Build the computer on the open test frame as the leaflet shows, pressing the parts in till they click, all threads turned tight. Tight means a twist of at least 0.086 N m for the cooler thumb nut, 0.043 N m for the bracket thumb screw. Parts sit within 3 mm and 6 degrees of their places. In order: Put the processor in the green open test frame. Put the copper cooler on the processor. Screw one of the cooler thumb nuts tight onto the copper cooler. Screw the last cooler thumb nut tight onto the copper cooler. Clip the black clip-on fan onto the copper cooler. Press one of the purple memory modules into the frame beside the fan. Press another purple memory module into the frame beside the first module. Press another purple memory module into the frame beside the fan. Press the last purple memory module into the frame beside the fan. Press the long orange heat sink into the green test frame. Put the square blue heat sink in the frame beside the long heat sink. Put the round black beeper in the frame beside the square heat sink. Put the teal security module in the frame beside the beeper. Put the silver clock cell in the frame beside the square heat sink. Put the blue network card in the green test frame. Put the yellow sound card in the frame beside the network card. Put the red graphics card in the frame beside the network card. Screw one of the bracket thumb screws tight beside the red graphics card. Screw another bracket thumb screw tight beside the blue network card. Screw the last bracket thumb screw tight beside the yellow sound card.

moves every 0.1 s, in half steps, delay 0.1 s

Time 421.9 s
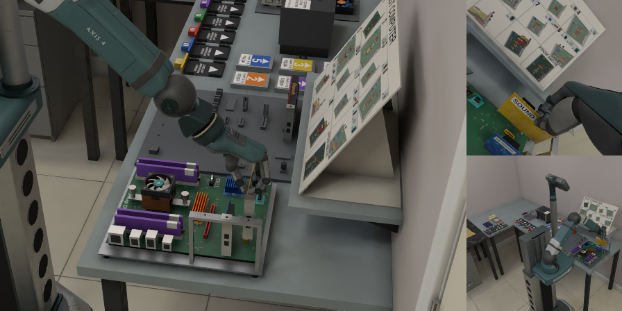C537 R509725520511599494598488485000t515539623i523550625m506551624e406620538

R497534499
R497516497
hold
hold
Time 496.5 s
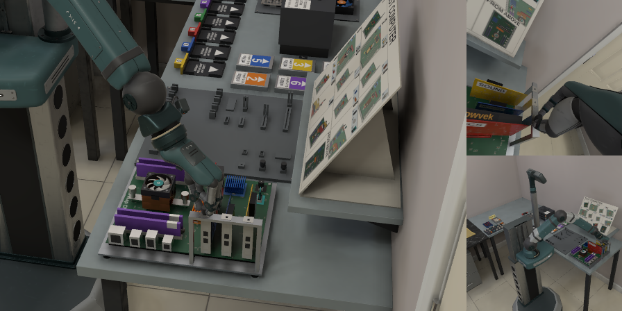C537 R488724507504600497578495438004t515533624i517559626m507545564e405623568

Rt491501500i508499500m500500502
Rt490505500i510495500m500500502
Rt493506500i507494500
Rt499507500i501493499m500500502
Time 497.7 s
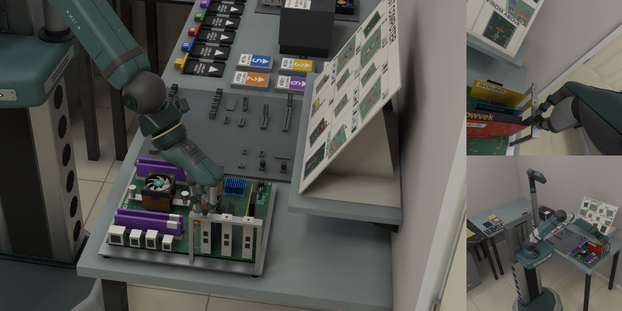C537 R489724507504600497578495438000t508538625i522555627m507545569e405622568

Rt509509497i497491496
Rt508510497
hold
Rt504499500i499501500
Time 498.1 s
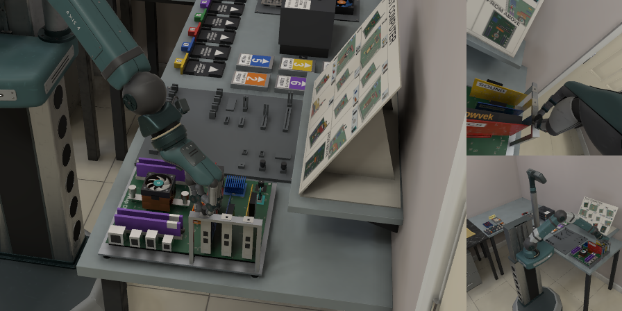C537 R488724506504600497578495438001t513536625i517557626m507545569e405623568

Rt504496500i499504500
Rt503495500i499504500
Rt499497500i502503500
Rt492499500i507500500
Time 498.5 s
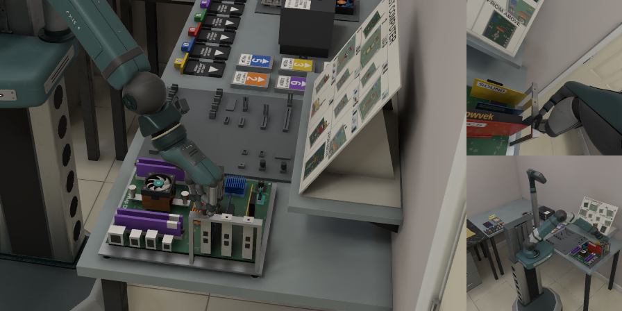C537 R488724507504600497578495438006t517532625i516561626m507545570e405623568

Rt488503500i510497500
Rt489506500i510494500
Rt495507499i504494499
Rt503509499i499492498
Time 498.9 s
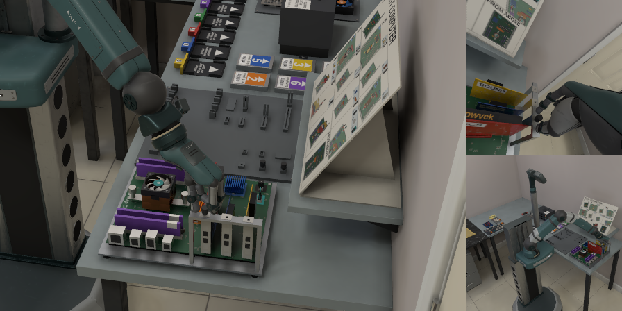C537 R489724507504600497578495438004t505533625i526559626m507545570e405623568

Rt508510498i495490497
Rt509506499i495492498
hold
Rt508505499
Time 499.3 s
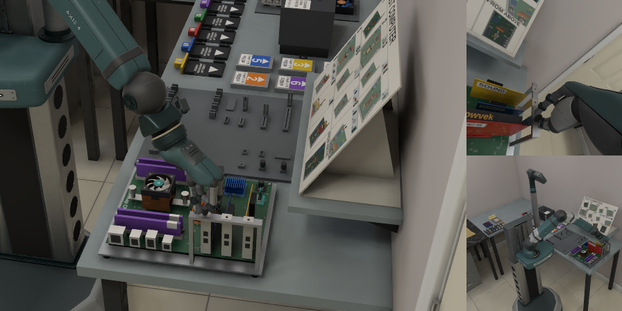C537 R489724507504600497578495438000t507539624i524554626m507545570e405623568

Rt508506498i496493497
Rt509507498
Rt509508497i496492496
Rt509509497i497491496
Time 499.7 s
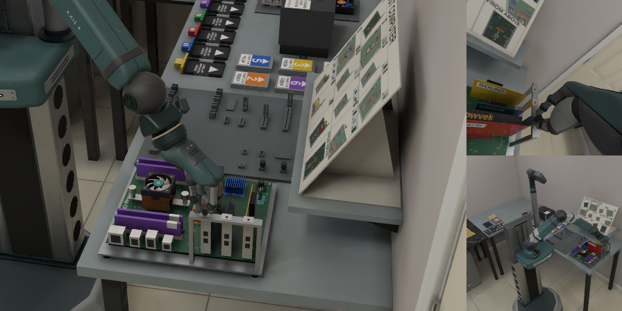C537 R489724507504600497578495438000t509537624i521556626m507545570e405623568

Rt509509497
Rt508510497i499490497
Rt504499500i498500500
Rt504497500i499502500
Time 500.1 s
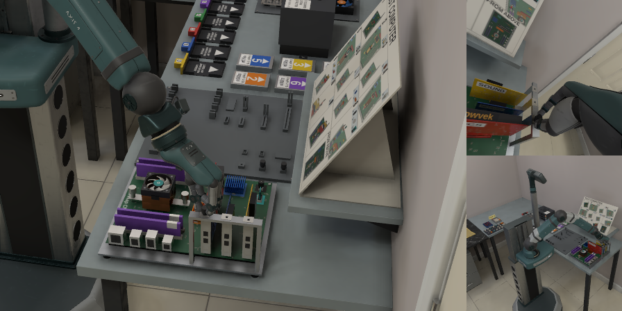C537 R488724506504600497578495438001t514535625i517557626m507545570e405623568

Rt503495500i499504500
Rt500496500
Rt494498500i504502500
Rt489502500i509498500
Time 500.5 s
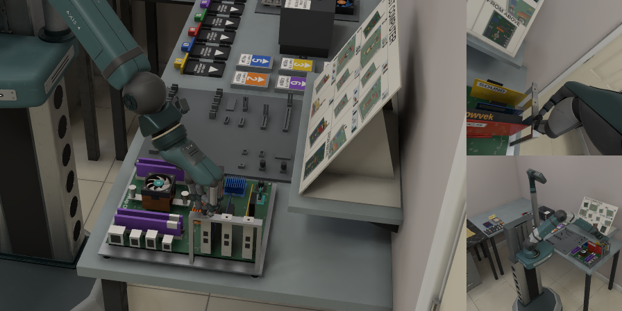C537 R489724507504600497578495438007t517531625i515561626m507545570e405623568

Rt488506500i511495500
Rt493507500i508494500
Rt500508499i501493498
Rt506510499i496490498
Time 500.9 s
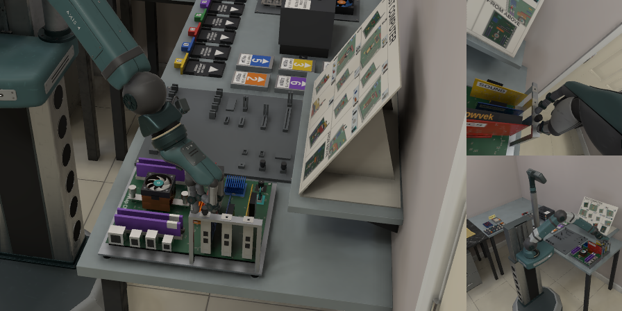C537 R489724507504600497578495438000t504536625i527556626m507545570e405623568

Rt509510498i495489497
Rt509505500i496493498
Rt508504499
Ri496493497
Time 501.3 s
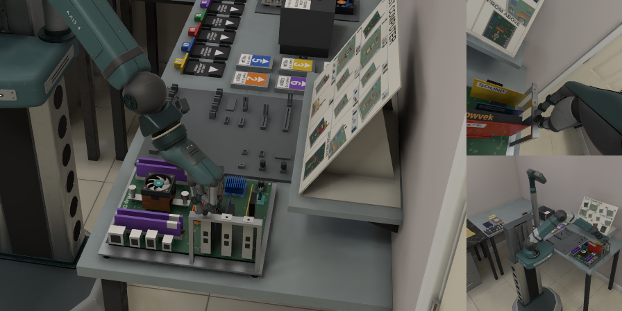C537 R489724507504600497578495438000t508541624i525553626m507545570e405623568

Rt508505498i496493496
Rt509506497i496492496
Rt509507497i496491496
Rt509508497
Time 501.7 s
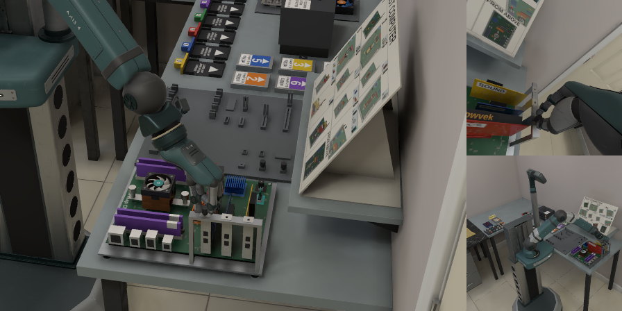C537 R489724507504600497578495438000t510537624i521556626m507545570e405623568

Rt508510497i498490497
hold
Rt503498500i499501500
Rt502495500i499504500
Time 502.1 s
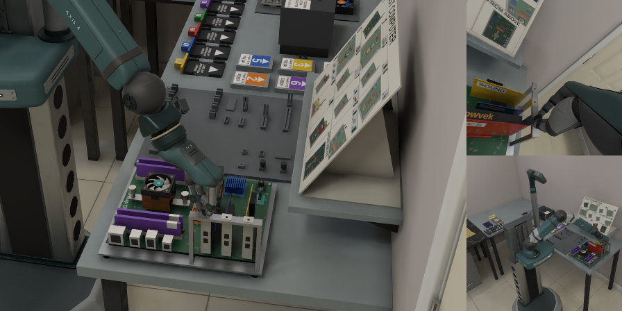C537 R488724506504600497578495438001t515535625i516558626m507545570e405623568

Ri499504500
Rt497497500i503503500
Rt491501500i508500500
Rt488504500i511496500
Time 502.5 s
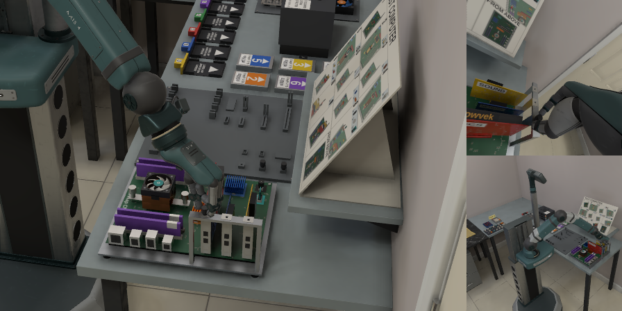C537 R489724507504600497578495438008t516531625i516561626m507545570e405623568

Rt489506500i509494500
Rt497507500i503493499
Rt504509499i497491498
Rt509511499i495490497
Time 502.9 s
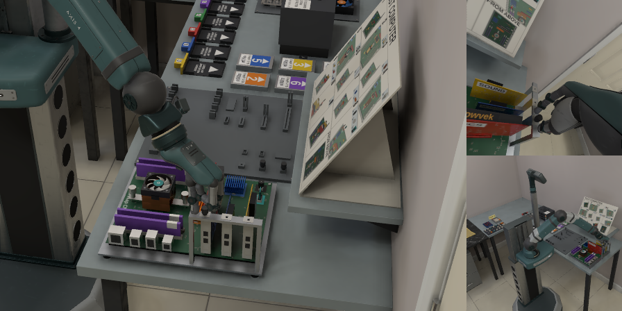C537 R489724507504600497578495438000t503536625i527556626m507545570e405623568

Rt509506499
Ri496493498
Rt508505498i496493497
Rt509506498i496493497
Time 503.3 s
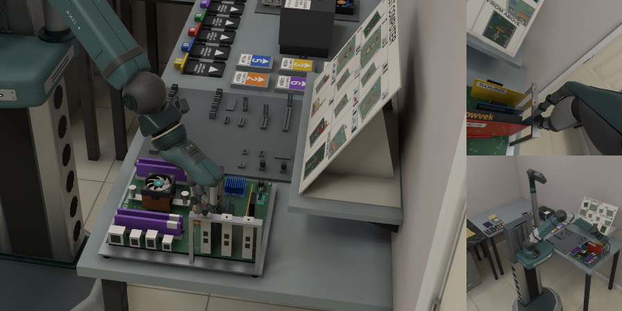C537 R489724507504600497578495438000t508539625i524554626m507545570e405623568

Ri496492496
Rt509508497i496492496
Rt509509497
Ri498490497
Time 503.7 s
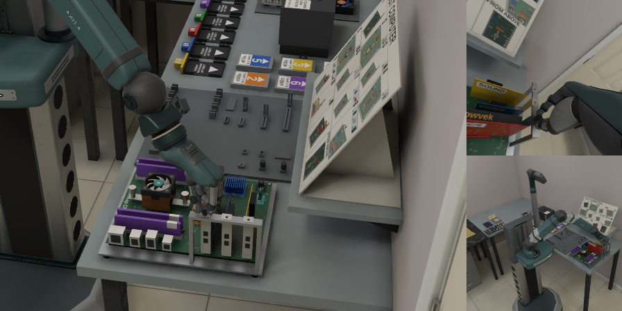C537 R489724507504600497578495438000t511536625i519557626m507545570e405623568

Rt507510497
Rt504499500i499500500
Rt503496500i499503500
Rt503495500i499505500
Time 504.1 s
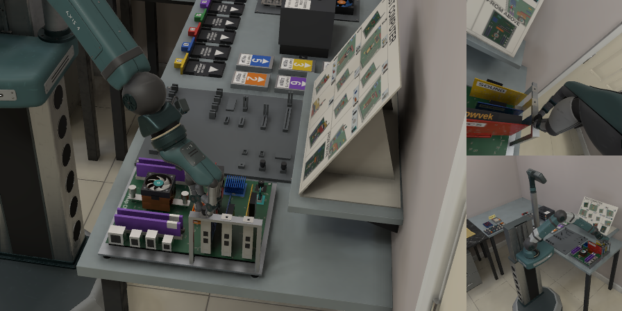C537 R488724506504600497578495438003t515534625i516558626m507545570e405623568

Rt500497499i501503499
Rt493499500i506501500
Rt488503500i510497500
Rt488506500i510495500
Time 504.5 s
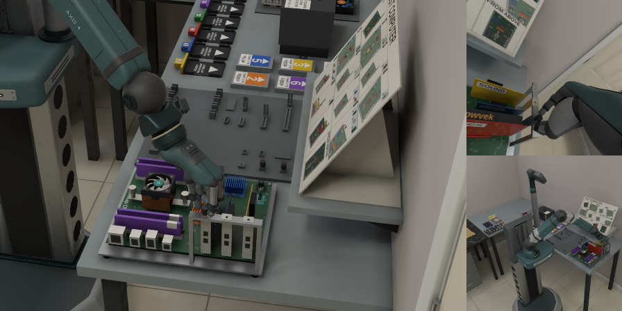C537 R489724507504600497578495438008t515531624i518561626m507545570e405623568

Rt494507499i506494499
Rt502508499i500492498
Rt507510499i495490498
Rt509510499i495490498
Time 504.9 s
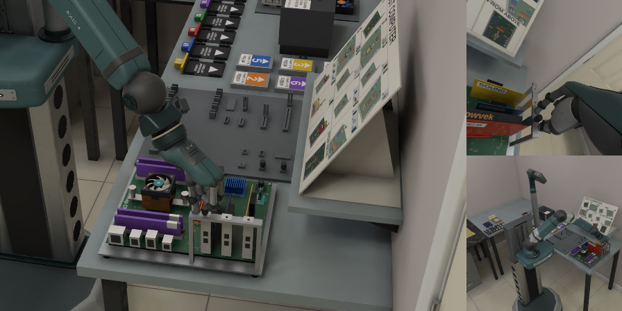C537 R489724507504600497578495438000t505538624i527555625m507545570e405623568

Rt508505500i496493498
Rt509505499
Ri496493497
Rt509506498
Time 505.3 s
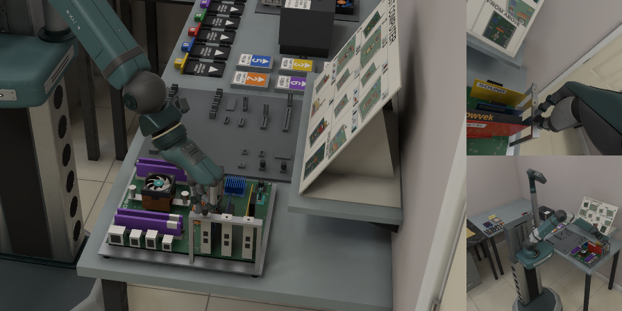C537 R489724507504600497578495438000t507539625i524554626m507545570e405622568

Rt510507497i496492496
Ri496491496
Rt509509497
hold
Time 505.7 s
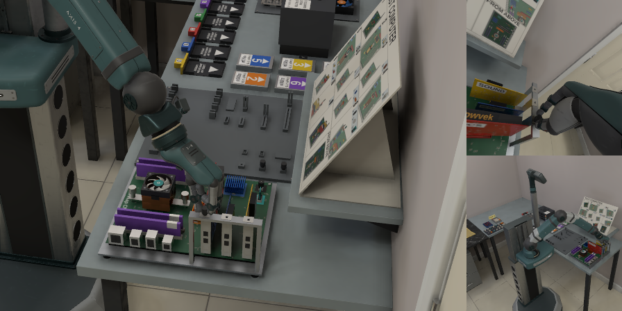C537 R489724507504600497578495438000t512536625i519557626m507545570e405623568

hold
Rt502498500i499502500
Rt502495500i499505500
Rt501496500
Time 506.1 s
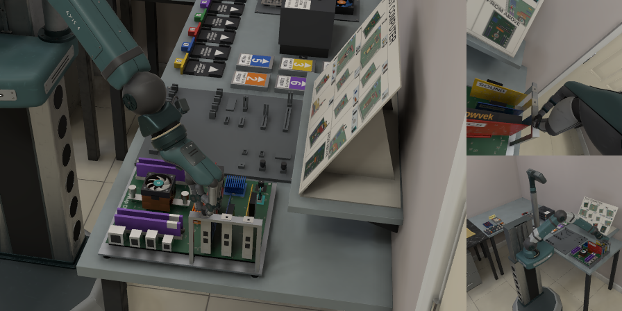C537 R488724507504600497578495438003t516534625i516559626m507545570e405623568

Rt496498500i504502500
Rt490501500i508499500
Rt488505500i511495500
Rt491507499i508494499
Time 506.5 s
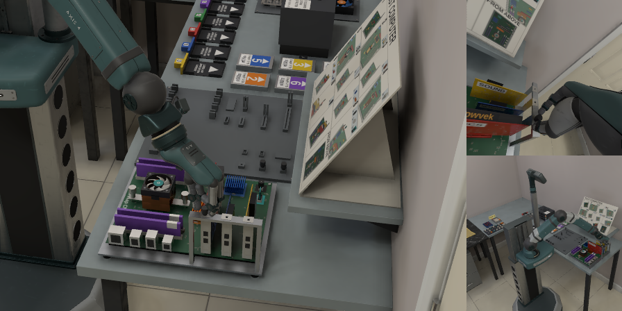C537 R489724507504600497578495438007t510531625i522561626m507545570e405623568

Rt498508499i502493499
Rt505509499i496491498
Rt508510499i494490498
Rt509505500i496493498
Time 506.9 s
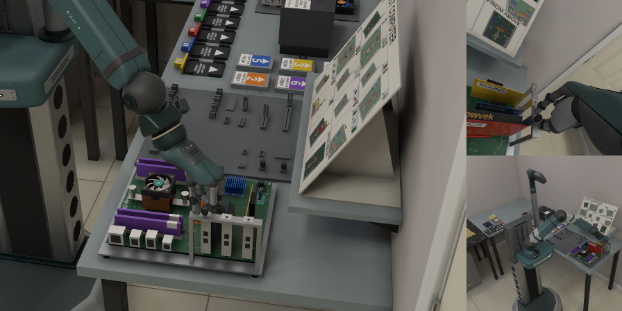C537 R489724507504600497578495438000t506539624i526554626m507545570e405623568

hold
Rt509505499i497493497
Rt509506498i496493497
Rt509507497i496492496
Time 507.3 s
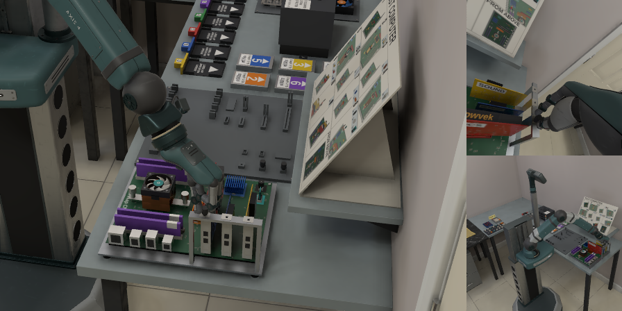C537 R489724507504600497578495438000t508538625i524555626m507545570e405622568

Rt509508497i496491496
hold
Rt508510497i498490497
hold
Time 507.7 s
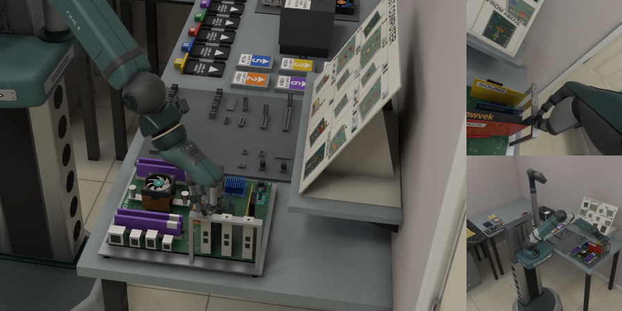C537 R488724506504600497578495438001t513536625i518557626m507545570e405623568

Rt504499500i499501500
Rt503496499i499504499
Rt503495499i499504499
Rt498497500i501503500
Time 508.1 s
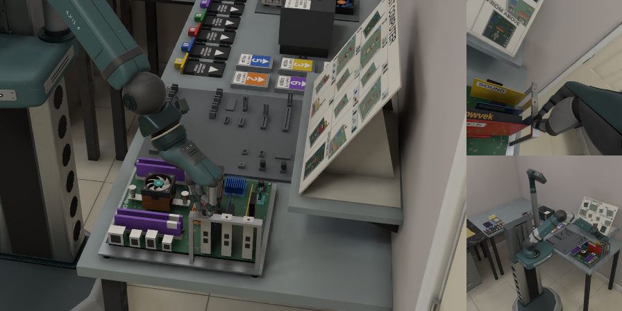C537 R488724507504600497578495438005t516533625i516560626m507545570e405623568

Rt492499500i507501500
Rt488504500i511497500
Rt489506500i510494500
Rt495507500i504493500
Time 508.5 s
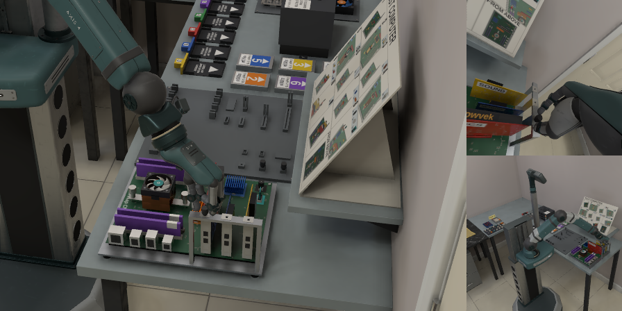C537 R489724507504600497578495438007t509531625i523561626m507545570e405623568

Rt503509499i498491498
Rt508510498i495490497
Rt509506499i495492498
Ri496493498
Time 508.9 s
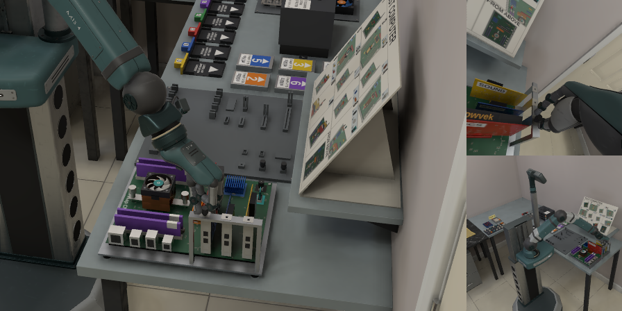C537 R489724507504600497578495438000t506540624i526554625m507545570e405623568

Rt508505499
Rt509506499i497493497
Rt509507498i496493497
Rt510508497i496492496
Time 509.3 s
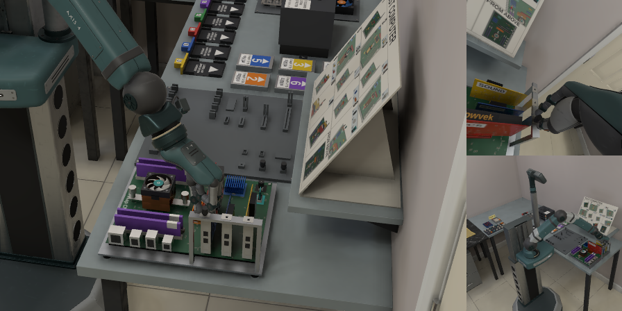C537 R489724507504600497578495438000t509538625i523555626m507545570e405623568

Ri496491496
Rt508509497
Rt507510497
Rt504499500i499500500
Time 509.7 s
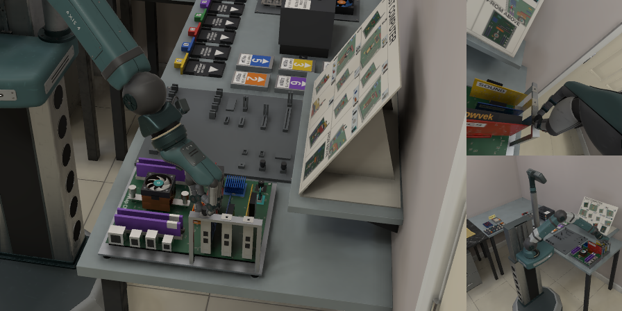C537 R488724506504600497578495438001t513536625i517557626m507545570e405623568

Rt504497500i499503500
Rt504495500i499505500
Rt501496500
Rt494498500i505502500
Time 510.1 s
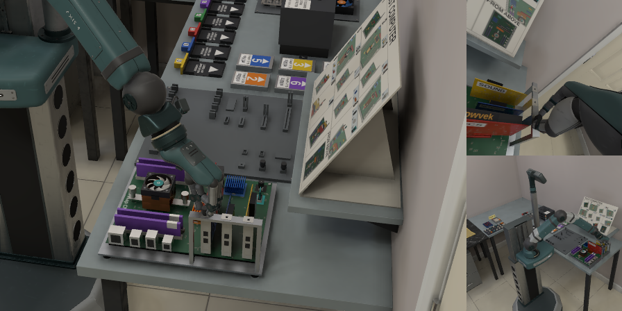C537 R488724507504600497578495438005t517532625i516560626m507545570e405623568

Rt489502500i510498500
Rt487506500i511494500
Rt492507499i507493499
Rt500508499i501492499
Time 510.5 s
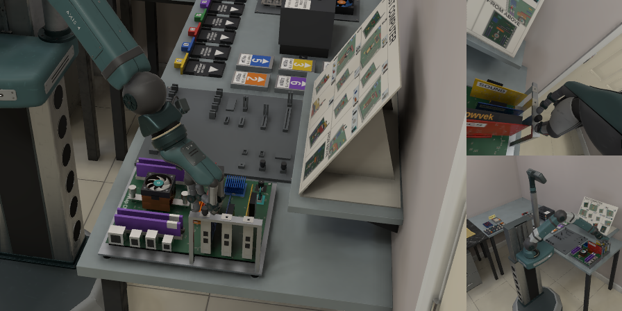C537 R489724507504600497578495438003t505533625i526558626m507545570e405623568

Rt507510499i496491498
Rt509510499i494490497
Rt508505500i495493498
Rt508505499
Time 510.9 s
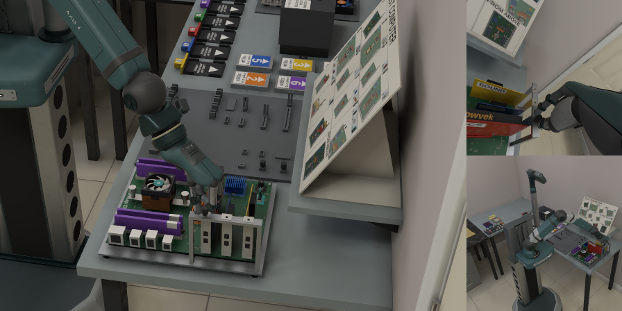C537 R489724507504600497578495438000t507540625i525554626m507545570e405623568

Rt509505498i497493497
Ri497493497
Rt510507497i496492496
Ri496492496
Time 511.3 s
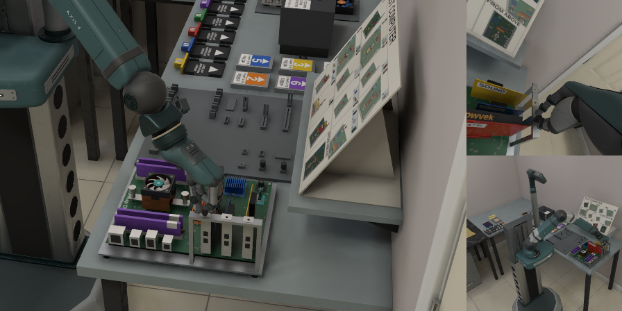C537 R489724507504600497578495438000t508538624i522555626m507545570e405623568

Rt511508497
Ri498491497
hold
Rt506497501i498502500
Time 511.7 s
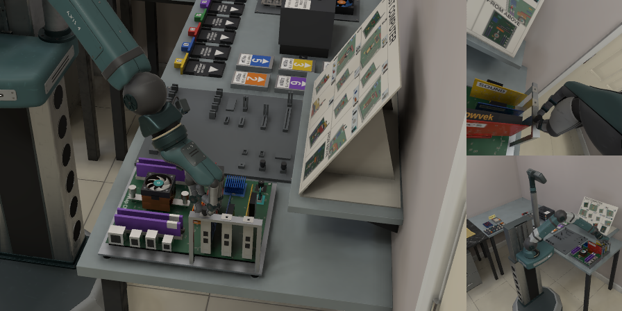C537 R489724506504600497578495438000t511537624i517557626m507545570e405623568

Rt506494501i499505500
hold
Rt499497500i503503500
Rt491500500i508500500
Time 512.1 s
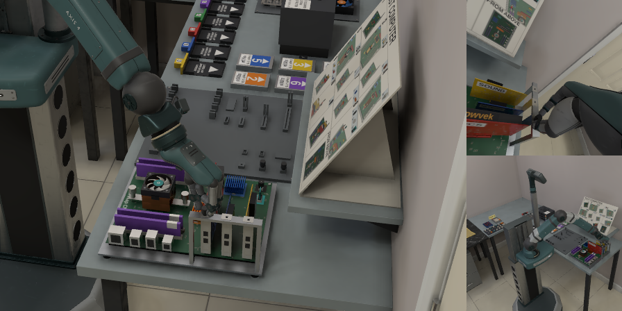C537 R488724507504600497578495438006t517532625i515561626m507545570e405623568

Rt488504500i511496500
Rt489506500i509494500
Rt496507499i503493499
Rt504509499i497491498
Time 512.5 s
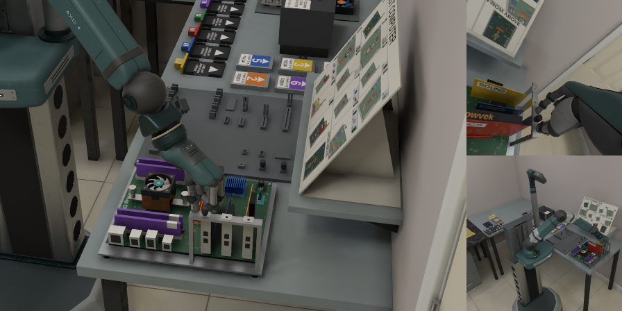C537 R489724507504600497578495438001t504535625i527557626m507545570e405623568

Rt509510498i495489497
Rt509506500i495493498
hold
Rt508505499
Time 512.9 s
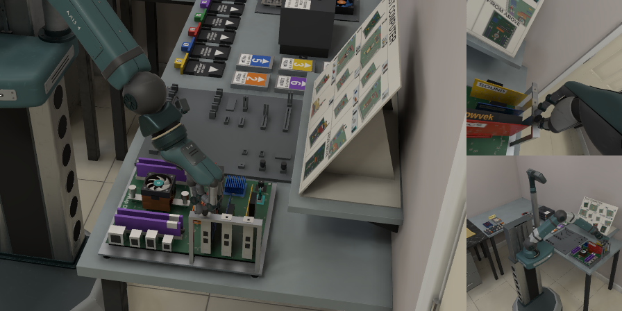C537 R489724507504600497578495438000t507540624i525554626m507545570e405623568

Rt510506498i497493497
Ri496493497
Rt511506497i496492496
Ri497491496
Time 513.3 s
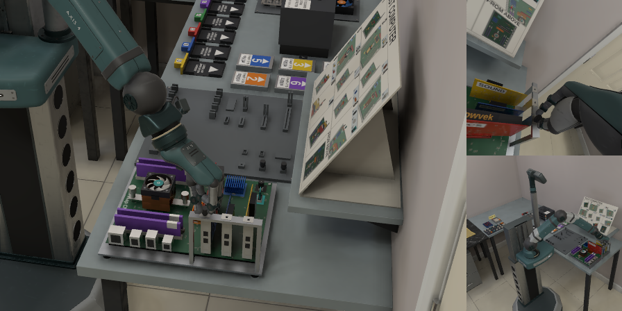C537 R489724507504600497578495438000t508539624i521556626m507545570e405623568

Rt511507498i498491497
Rt511508498
Rt508507498
Rt507501499i499496498
Rt508494501i499503500
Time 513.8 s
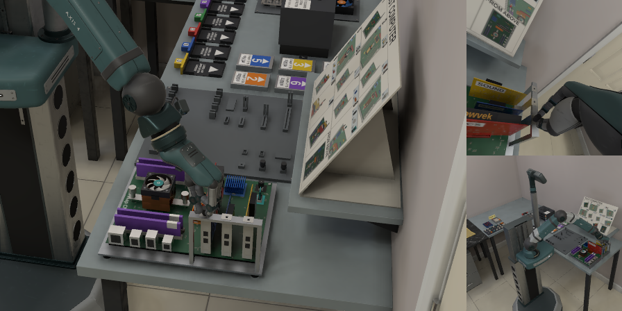C537 R488724506504600497578495438000t510539623i517556626m507545570e405623568

Rt508492501i499506500
Rt505494501
hold
Rt498499500
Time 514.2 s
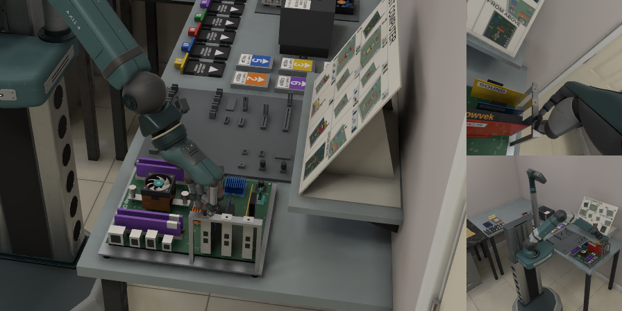C537 R489724507504600497578495438008t517531624i516562626m507545570e405623568

Ri501500500
Rt500501500i500500499
Rt500501500m499500502
Ri499501500
Rt500503500i500498500m500498504
Rt499505500i500496500
Ri500495500
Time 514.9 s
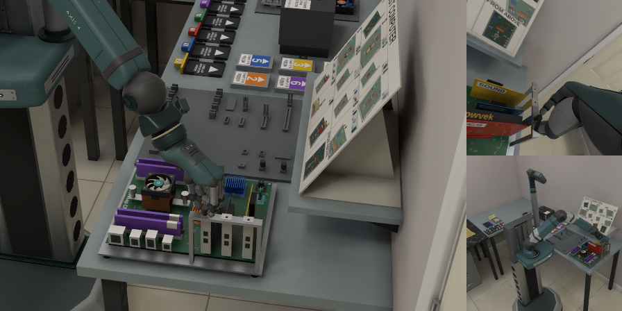C537 R489724507504600497578495438007t516532624i516562625m506545572e405623568

Rt499500500i500496500
Rt500502500i500499500
Rt501506498i501496498m500500499
Rt501510497i501492497m500500497
Rt501510497
Ri501492497m500500497
Rm500500497
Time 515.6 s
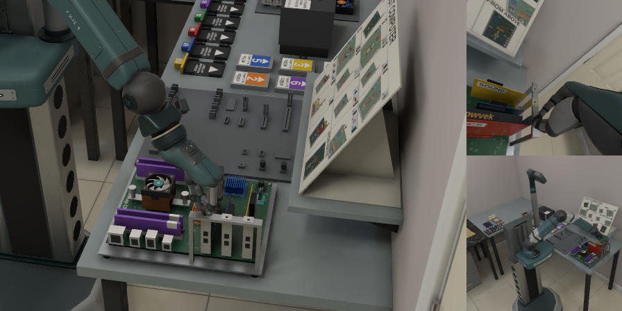C537 R488724507504600497578495438001t515535624i516558625m507543571e405623568

Rm500500497
Rm500500497
hold
Ri501492498m500500497
hold
Rm500500497
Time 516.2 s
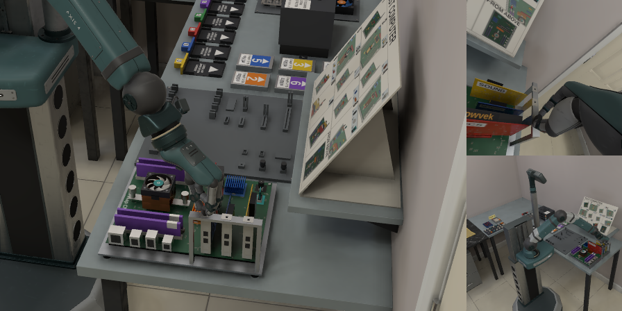C537 R488724507504600497578495438001t515535624i516558625m507544566e405623568

hold
hold
Rm500501498
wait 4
Rt501506498i501494498m500500501
Rt500497500i500503500m500500502
Rt499495500i501505500m500500503
